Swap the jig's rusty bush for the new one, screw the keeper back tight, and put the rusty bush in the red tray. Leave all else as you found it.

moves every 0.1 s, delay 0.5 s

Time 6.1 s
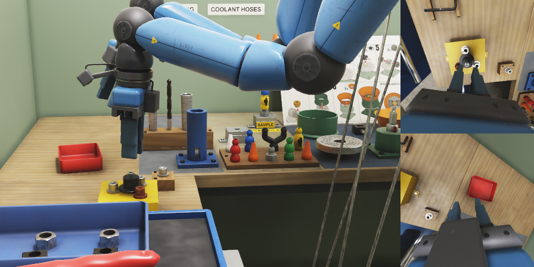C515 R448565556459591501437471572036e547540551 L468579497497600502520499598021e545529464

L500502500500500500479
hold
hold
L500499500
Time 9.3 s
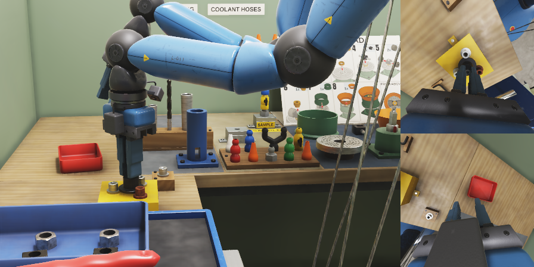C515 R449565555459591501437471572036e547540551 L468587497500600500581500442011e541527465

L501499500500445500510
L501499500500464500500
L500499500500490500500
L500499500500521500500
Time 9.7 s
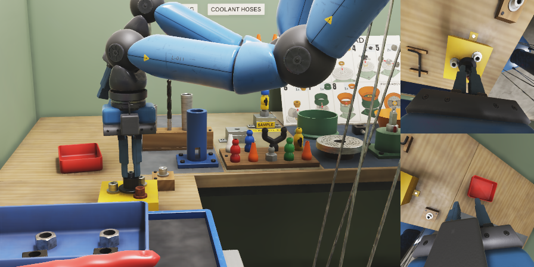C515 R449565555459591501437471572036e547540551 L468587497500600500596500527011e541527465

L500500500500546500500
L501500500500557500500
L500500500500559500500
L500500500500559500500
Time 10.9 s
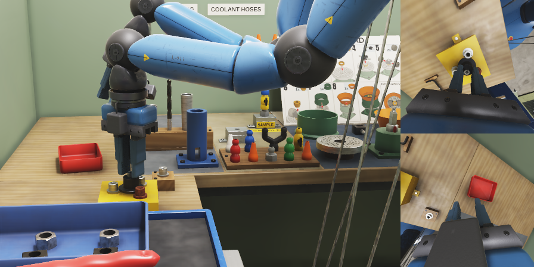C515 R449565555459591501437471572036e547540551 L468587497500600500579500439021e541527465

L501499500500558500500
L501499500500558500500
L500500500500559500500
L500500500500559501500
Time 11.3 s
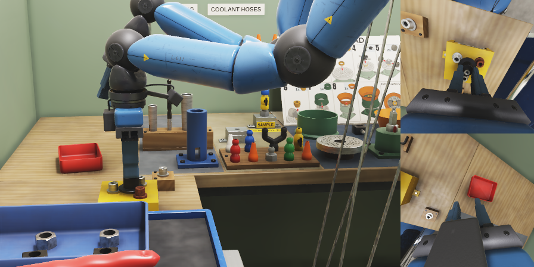C515 R449565555459591501437471572036e547540551 L468587497500600500501500400021e541527465

L500500500500559501500
L500500500500559500500
L500499500500559500500
L500499500500559500500
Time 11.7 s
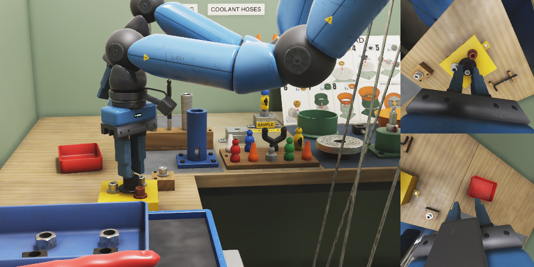C515 R449565555459591501437471572036e547540551 L468587497500600500423500436021e541527465

L501500500500559500500
L500500500500559500500
L500500500500559500500
L500499500500559500500
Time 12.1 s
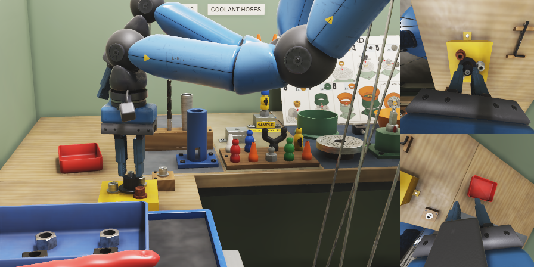C515 R449565555459591501437471572036e547540551 L468587497500600500402500520021e541527465

L501500500500555500478
L500500500500535501500
L500500500500514501500
L500499500500504500500
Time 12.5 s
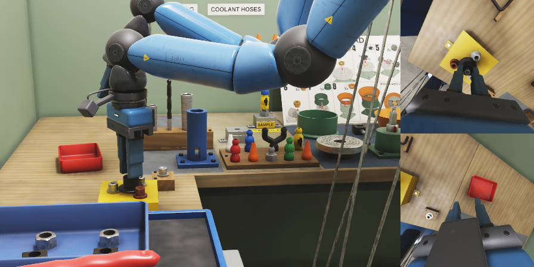C515 R449565555459591501437471572036e547540551 L468587497500600500455500589021e541527465

hold
hold
hold
hold
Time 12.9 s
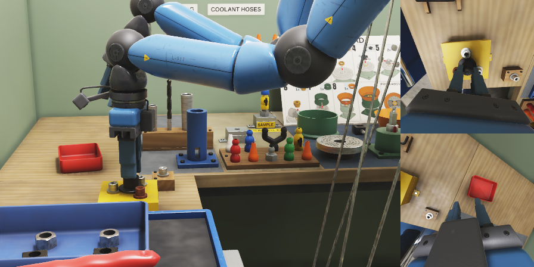C515 R449565555459591501437471572036e547540551 L468587497500600500518500598017e541527465

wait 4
L501498500500475500500
L500498500500450500500
L500498500500442500500
L500498500500442500500
L500498500500442500500
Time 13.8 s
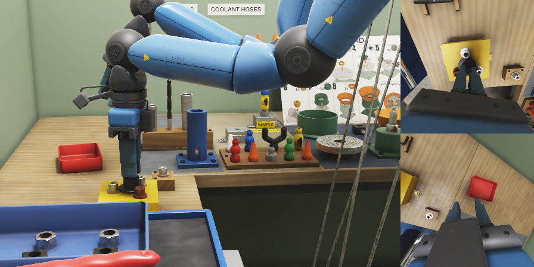C515 R449565555459591501437471572036e547540551 L468587497500600500519500598011e541527465

L501498500500441500500
L501498500500441500500
L501498500500441500500
L501498500500441500500
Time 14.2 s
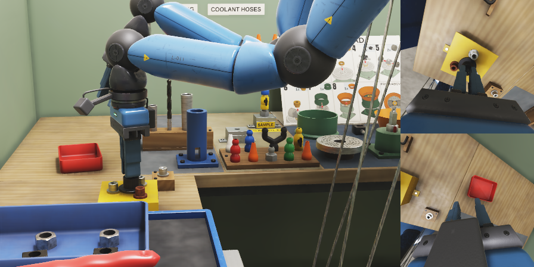C515 R449565555459591501437471572036e547540551 L468587497500600500451500587011e541527465

L501498500500441500500
L501498500500441500500
L501498500500441500500
L501498500500441500500
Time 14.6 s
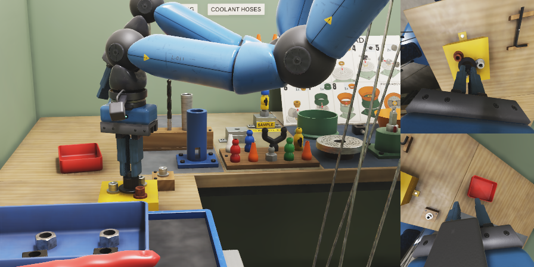C515 R449565555459591501437471572036e547540551 L468587497500600500401500517011e541527465

L501498500500441500500
L501498500500441500500
L501498500500442500500
L501498500500441500500
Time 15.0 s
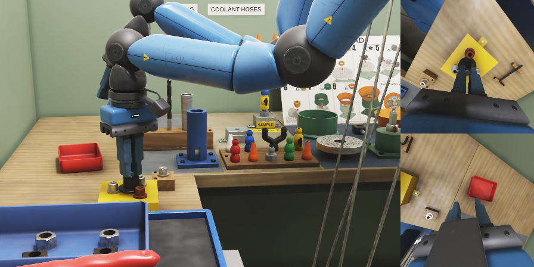C515 R449565555459591501437471572036e547540551 L468587497500600500425500433011e541527465

L501498500500441500500
L501498500500441500500
L501498500500441500500
L501498500500441500500
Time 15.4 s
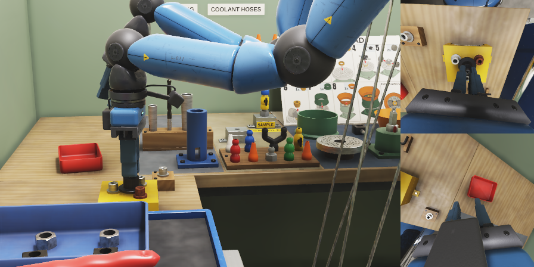C515 R449565555459591501437471572036e547540551 L468587497500600500505500400011e541527465

L501498500500441500500
L501498500500441500500
L501498500500441500500
L501498500500441500500
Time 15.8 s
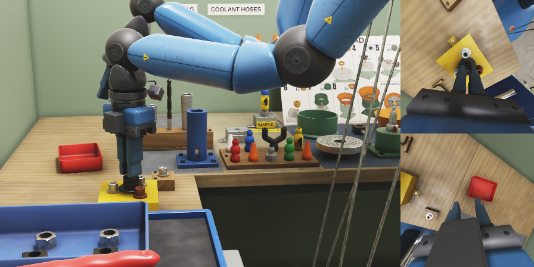C515 R449565555459591501437471572036e547540551 L468587497500600500581500441011e541527465

L501498500500445500510
L501498500500464500509
L501498500500489500500
L501499500500521500500
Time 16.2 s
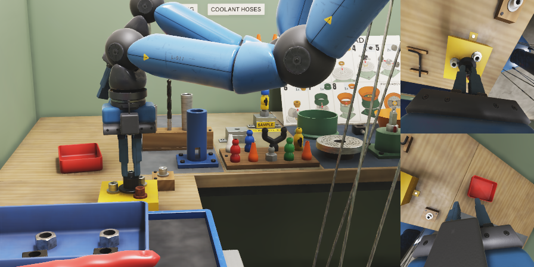C515 R449565555459591501437471572036e547540551 L468587497500600500596500526011e541527465

L500500500500547500500
L500501500500557500500
L500500500500558500500
L500500500500559500500
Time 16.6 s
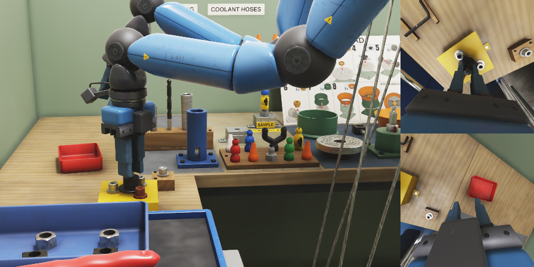C515 R449565555459591501437471572036e547540551 L468587497500600500561500580021e541527465

L500500500500559500500
L501499500500559500500
L501499500500559500500
L500500500500559500500
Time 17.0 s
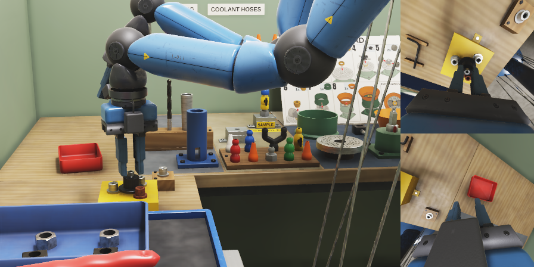C515 R449565555459591501437471572036e547540551 L468587497500600500597500524020e541527465

L500500500500559500500
L500500500500559500500
L500500500500559500500
L500500500500559500500
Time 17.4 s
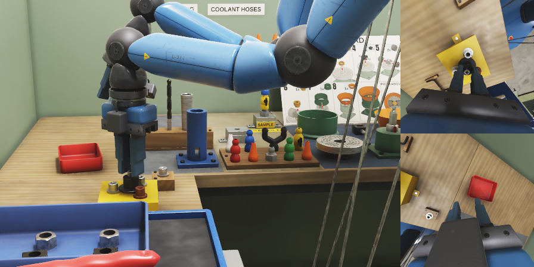C515 R449565555459591501437471572036e547540551 L468587497500600500579500439020e541527465

L500499500500559500500
L500499500500559500500
L500499500500559500500
L500500500500559500500
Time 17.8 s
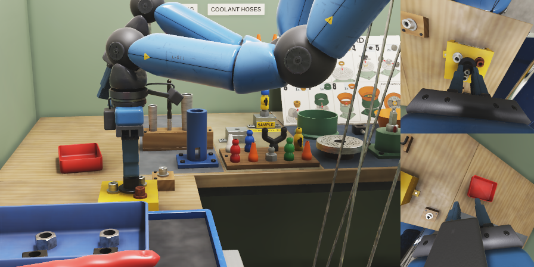C515 R449565555459591501437471572036e547540551 L468587497500600500502500400020e541527465

L500500500500559500500
L501500500500558501500
L501500500500558501500
L500500500500559500500
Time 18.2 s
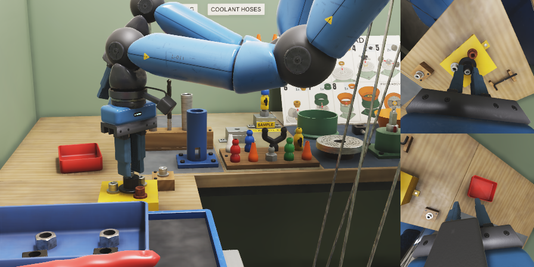C515 R449565555459591501437471572036e547540551 L468587497500600500423500437020e541527465

L500499500500559500500
L500499500500559500500
L500500500500556500479
L500500500500542500500
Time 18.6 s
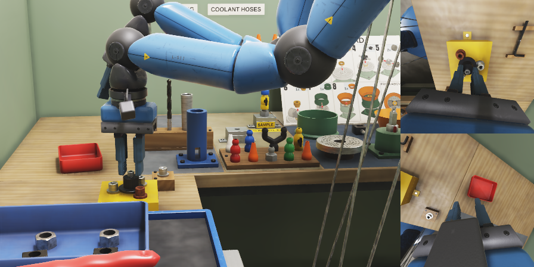C515 R449565555459591501437471572036e547540551 L468587497500600500402500520020e541527465

L501500499500522501500
L501499499500487501500
L500499500500456500500
L500499500500443499500
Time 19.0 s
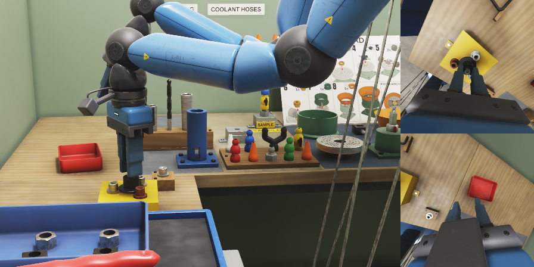C515 R449565555459591501437471572036e547540551 L468587497500600500454500589020e541527465

L500499500500441500500
L500499500500441500500
L500499499500441500500
L501499499500441500500
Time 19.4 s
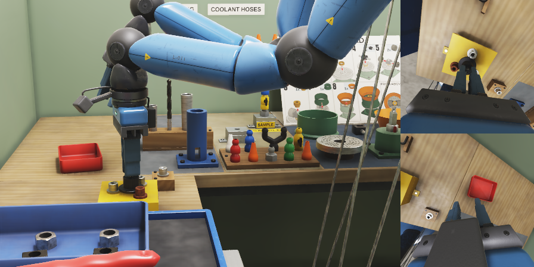C515 R449565555459591501437471572036e547540551 L468587497499600500461499592011e542527465

L501499499500441500500
L501499499500441500500
L501499499500441500500
L501499499500441500500
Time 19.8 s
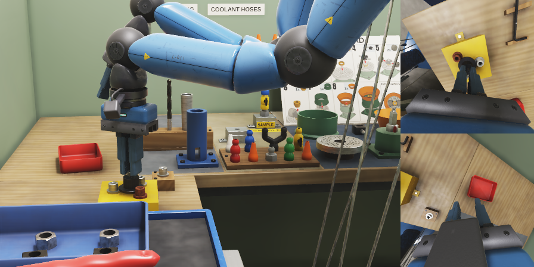C515 R449565555459591501437471572036e547540551 L468587497500600500404500528010e541527465

L501499499500441500500
L501499500500441500500
L502499500500441500500
L502499500500441500500
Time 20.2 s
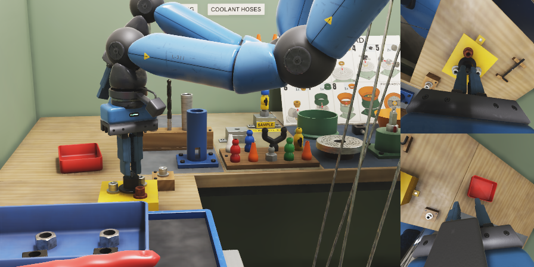C515 R449565556459591501437471572036e547540551 L468587497500600500418499442010e541527465

L502499500500441500500
L502499500501441500500
L502499500501442500500
L501499500500442500500
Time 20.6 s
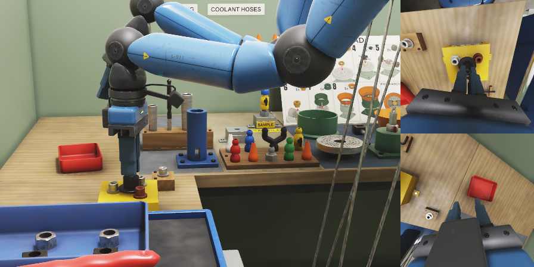C515 R449565555459591501437471572036e547540551 L468587497500600499494499400010e541527465

L501499500500441500500
L501499501500441500500
L501499501500441500500
L501499501500441500500
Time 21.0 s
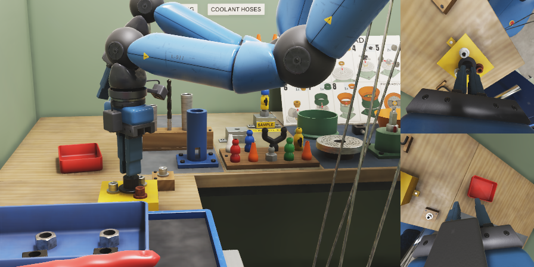C515 R449565555459591501437471572036e547540551 L468587497500600500574500433010e541527465

L501499501500444500511
L501499500500458500500
L500499500500475500500
L500499500500488500500
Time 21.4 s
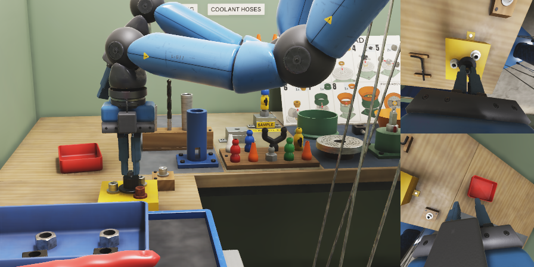C515 R449565555459591502437471572036e547540551 L468586497500600500599500516010e541527465

hold
hold
L500500500
hold
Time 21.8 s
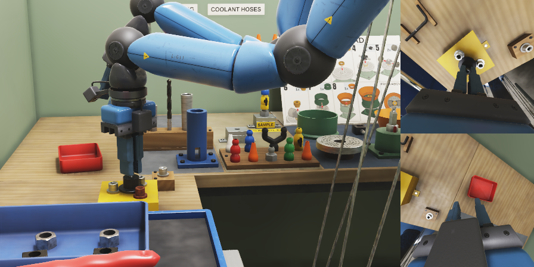C515 R449565555459591501437471572036e547540551 L468586497500600500564500577010e541527465

hold
L500501501500525500500
L500501501500550500500
L500501501500558500500
L500500500500558500500
L501500500500559500500
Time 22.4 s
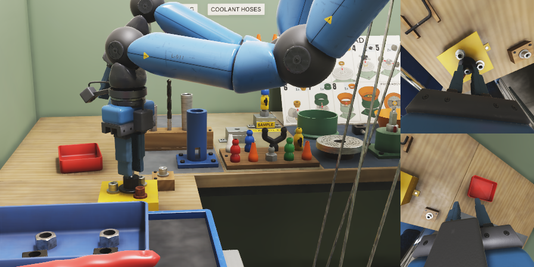C515 R449565555459591501437471572036e547540551 L468586497500600500559500581021e541527465

L501500500500559500500
L500500500500559500500
L500499500500559500500
L500499500500559500500
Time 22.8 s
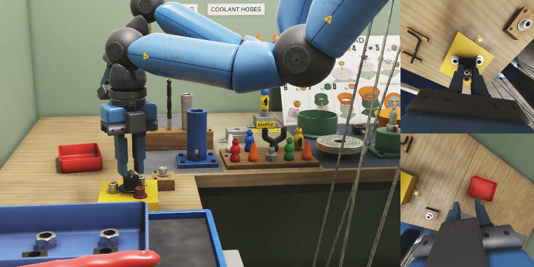C515 R449565555459591501437471572036e547540551 L468587498500600500594500534021e541527465

L500500500500559499500
L500500500500559499500
L500500500500559500500
L500500500500559500500
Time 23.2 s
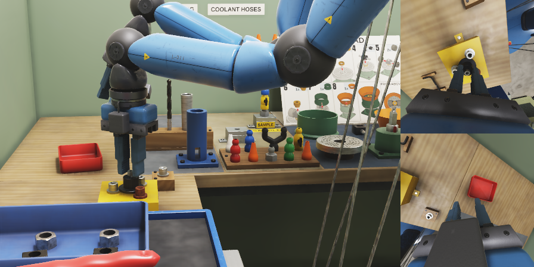C515 R449565555459591501437471572036e547540551 L468587498500600500585500448021e541527465

L501500500500559500500
L501499500500559500500
L500499500500559500500
L500500500500559500500
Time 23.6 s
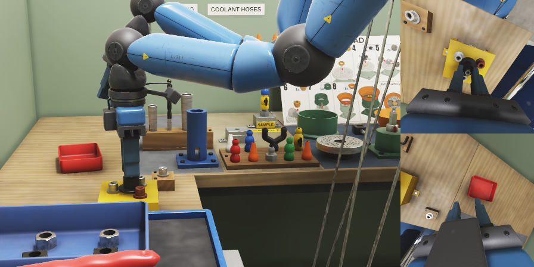C515 R449565555459591501437471572036e547540551 L468587498500600500513500401021e541527465

L500500500500559500500
L500500500500559500500
L500499500500559500500
L500499500500559500500
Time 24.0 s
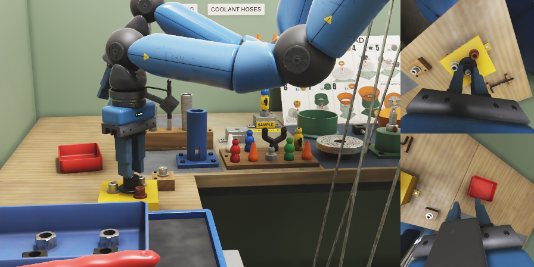C515 R449565555459591501437471572036e547540551 L468587498500600500430500428021e541527465

L500500500500559500500
L500500500500559500500
L500500500500556500479
L500500500500542500500
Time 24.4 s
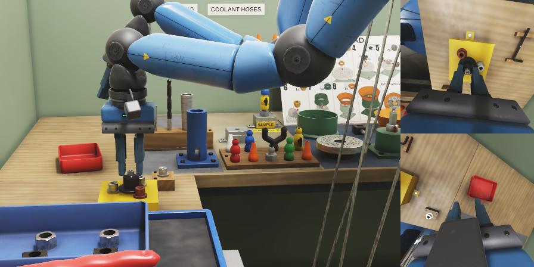C515 R449565555459591501437471572036e547540551 L468587498500600500400500510021e541527465

L501500500500521500500
L501499500500487500500
L500499501501456501500
L500499501501443500500
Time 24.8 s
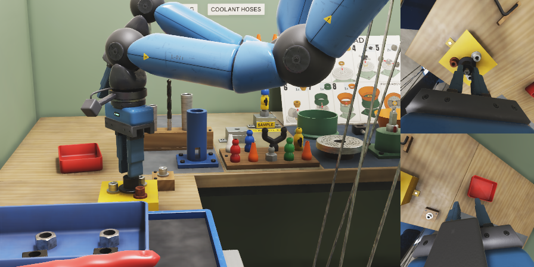C515 R449565555459591501437471572036e547540551 L468587498500600500445500584021e541527465

L500499501500441500500
L500499501500441500500
L500499501500441500500
L500499501500441500500
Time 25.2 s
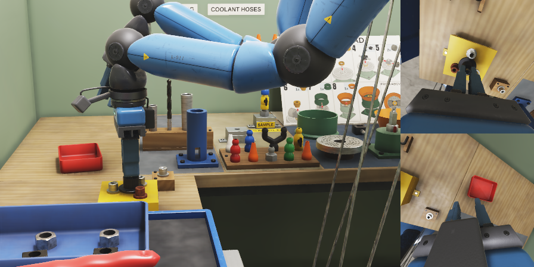C515 R449565555459591502437471572036e547540551 L468587497500600499471501596012e541527465

L500499501500441500500
L500499501500441500500
L500499501500441501500
L500499501500441501500
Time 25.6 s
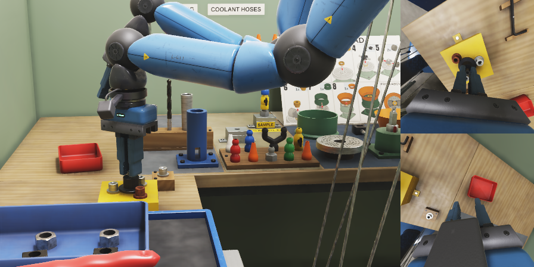C515 R449565555459591502437471572036e547540551 L468587497500600500408500538011e541527465

L500499501500441500500
L500499501500441500500
L500499501500441500500
L500499501500441500500
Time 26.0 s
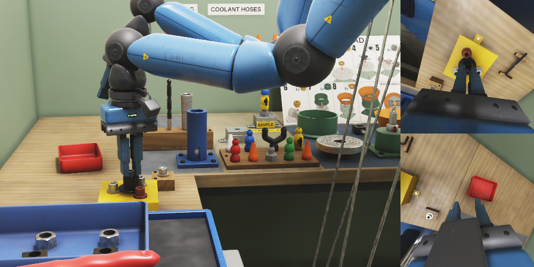C515 R449565555459591502437471572036e547540551 L468587497500600500412500452011e541527465

L500499501500441500500
L500499501500441501500
L500499501500441501500
L500499501500442500500
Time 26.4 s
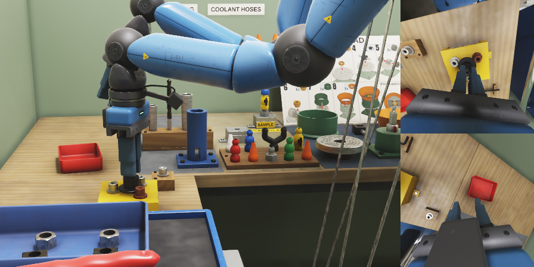C515 R449565555459591502437471572036e547540551 L468587497500600499483499401011e541527465

L500499501501441500500
L500499501500441500500
L500499501500441500500
L500499501500441501500
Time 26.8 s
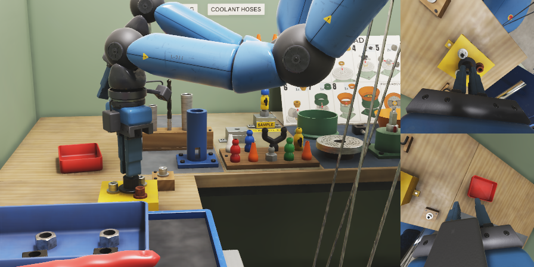C515 R449565555459591502437471572036e547540551 L468587497500600500566500425011e541527465

L500499501500444500510
L500499501500458500500
L500499501500478501500
L500499501500513501500
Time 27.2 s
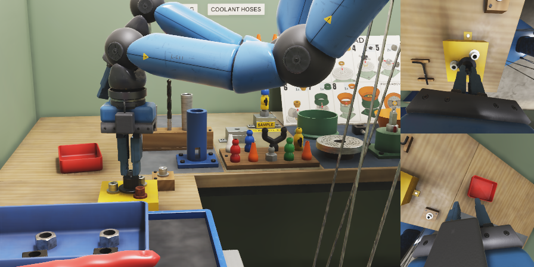C515 R449565555459591502437471572036e547540551 L468587497501600500600499505011e541527465

L500499501500544500500
L501500500500557500500
L501500500500559500500
L500500500500559500500
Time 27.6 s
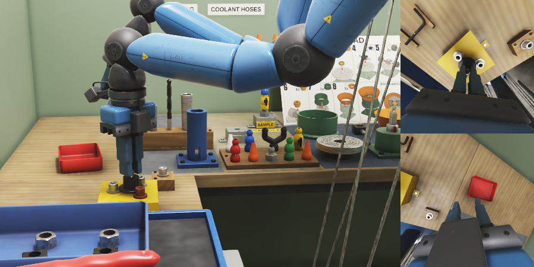C515 R449565555459591502437471572036e547540551 L468587497501600500567500574011e541527465

L500500500500559500500
L500500500500559500500
L500500500500559500500
L500499500500558500500
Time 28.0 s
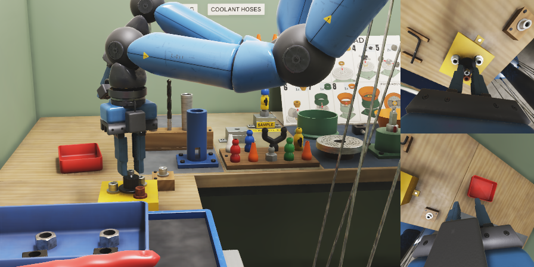C515 R449565556459591501437471572036e547540552 L468586498500600500594500534021e541527465

L501499499500559500500
L501500499500559500500
L500500500500558500500
L500500500500559500500
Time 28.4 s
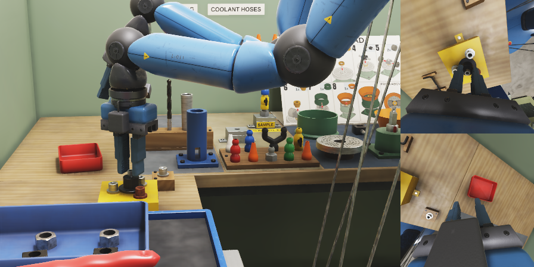C515 R449565555459591501437471572036e547540551 L468587498500600500585500448021e541527465

L500500500499559500500
L500500500499559500500
L500499500500559500500
L500499500500559500500
